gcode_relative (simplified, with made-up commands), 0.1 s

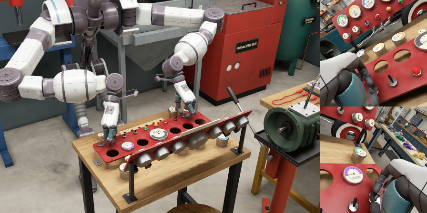R 717 -153 872, 4 -3 -100, 77 -64 5, 11, tips 20 36 134, 28 80 136, 8 56 79. L 683 241 872, 5 2 -100, -97 -22 -5, 11, tips 25 -36 134, 26 -80 136, 9 -54 83. Base. Camera 1916 -585 1806, -75 42 -51, 47 88 3

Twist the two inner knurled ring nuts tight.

T1 G91 G1 X0.8 Y0.9 Z0.2 A0.1 B0.1 C0.7 S0.0
T2 G91 G1 X0.0 Y0.0 Z0.0 A0.0 B0.0 C0.0 S0.0
